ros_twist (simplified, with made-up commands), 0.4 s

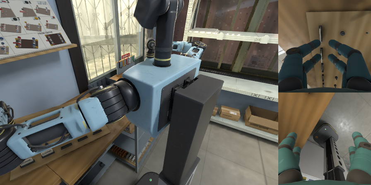R 347 -300 271, 0 0 -100, -68 -73 0, 112, tips 19 -66 131, 19 66 131, -19 66 131, -19 -66 131. L 469 497 116, -1 0 -100, 98 -22 0, 16, tips 19 16 131, 19 -16 131, -19 -15 131, -19 16 131. Base. Camera -221 416 676, 59 -62 -52, -73 -69 0

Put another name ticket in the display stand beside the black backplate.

right_twist: {linear: {x: 0.000, y: -0.001, z: 0.000}, angular: {x: 0.00, y: 0.00, z: 0.00}}
right_gripper: {position: 0.112}
right_thumb: {thumb_x: 0.000, thumb_y: 0.000, thumb_z: 0.000}
right_index: {index_x: 0.000, index_y: 0.000, index_z: 0.000}
right_middle: {middle_x: 0.000, middle_y: 0.000, middle_z: 0.000}
right_ring: {ring_x: 0.000, ring_y: 0.000, ring_z: 0.000}
left_twist: {linear: {x: -0.027, y: 0.022, z: -0.118}, angular: {x: 0.01, y: -0.01, z: 0.05}}
left_gripper: {position: 0.016}
left_thumb: {thumb_x: 0.000, thumb_y: 0.000, thumb_z: 0.000}
left_index: {index_x: 0.000, index_y: 0.000, index_z: 0.000}
left_middle: {middle_x: 0.000, middle_y: 0.000, middle_z: 0.000}
left_ring: {ring_x: 0.000, ring_y: 0.000, ring_z: 0.000}
cmd_vel: {linear: {x: 0.000, y: -0.002}, angular: {z: -0.002}}
